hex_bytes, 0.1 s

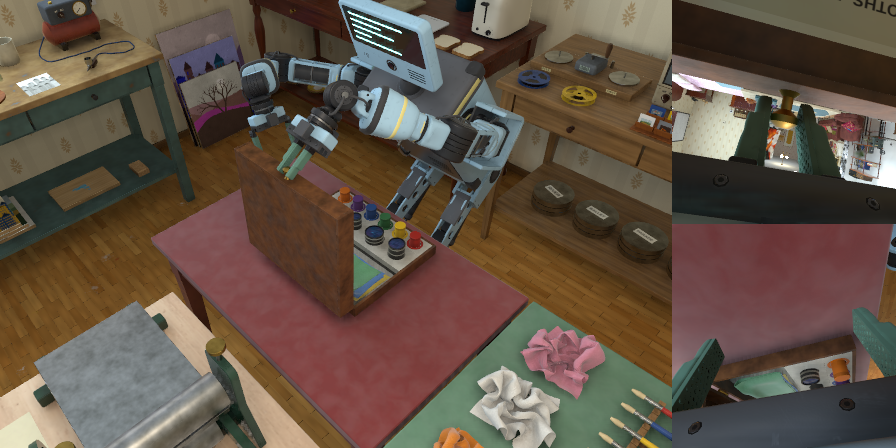R -230 999 1473, 26 90 -34, 79 0 61, 110. L -143 745 1006, -61 58 -54, 67 2 -74, 22. Base. Camera 1126, -3 67 74, 100 4 0

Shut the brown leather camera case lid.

80080080080080080000A83F7FF7A1800800800DD6800800800
